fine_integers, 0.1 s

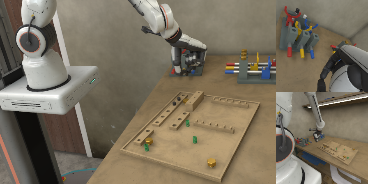R 550 241 72, 0 -1 -100, 53 84 0, 0, tips 24 51 154, 26 79 156, 9 64 89, -15 60 80, -31 60 72. Base. Camera 798 -847 541, -36 83 -42, 93 34 -13
54973,24119,7229,8735,30125,-82,0,2439,5115,15395,2602,7905,15595,947,6392,8876,-1453,6046,7977,-3138,5996,7242,0,0,0

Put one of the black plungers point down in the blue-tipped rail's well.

55051,28941,8825,6483,30710,41,0,2532,5752,15111,2692,7349,15332,948,6395,8867,-1485,6088,7967,-3082,5992,7229,-20,-23,0
